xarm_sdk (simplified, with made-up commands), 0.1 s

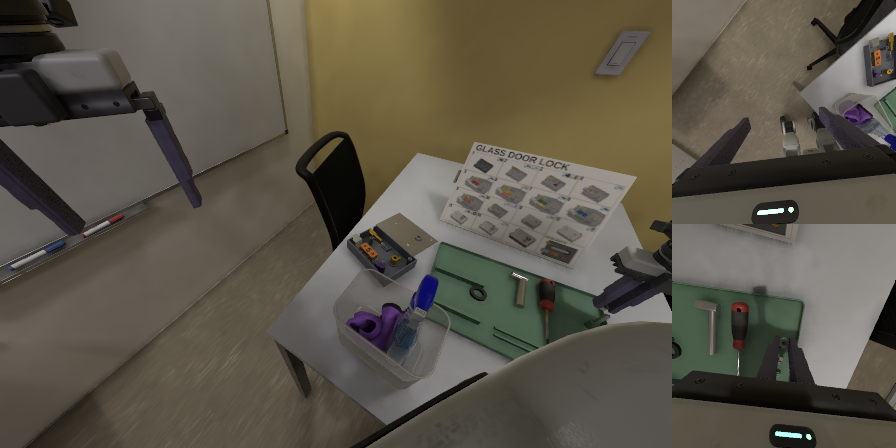R 135 -758 68, 0 0 -100, -80 -60 0, 16. L 465 121 407, 0 0 -100, 0 -100 0, 128. Base. Head -23 43. Camera 146 -32 596, 67 -29 -68, -39 -92 0
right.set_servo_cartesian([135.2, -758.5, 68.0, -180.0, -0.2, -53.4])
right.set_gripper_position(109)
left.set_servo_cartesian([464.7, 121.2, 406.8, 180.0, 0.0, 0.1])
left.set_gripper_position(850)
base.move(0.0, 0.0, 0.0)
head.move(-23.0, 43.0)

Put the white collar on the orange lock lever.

right.set_servo_cartesian([149.1, -743.8, 93.0, -179.9, -0.1, -53.4])
right.set_gripper_position(60)
left.set_servo_cartesian([464.8, 121.1, 406.9, 180.0, 0.0, 0.1])
